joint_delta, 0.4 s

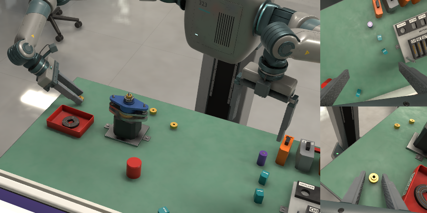R joints 88 52 -103 80 -45 88 -109, 548 -295 19, -45 54 -71, 76 65 0, 42. L joints 119 54 -98 96 108 -103 42, 582 370 265, 0 0 -100, 0 100 0, 128. Torso joints 613. Camera 1545 633 1051, -68 -40 -62, -56 83 8

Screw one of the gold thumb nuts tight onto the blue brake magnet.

R500499501499501502501474
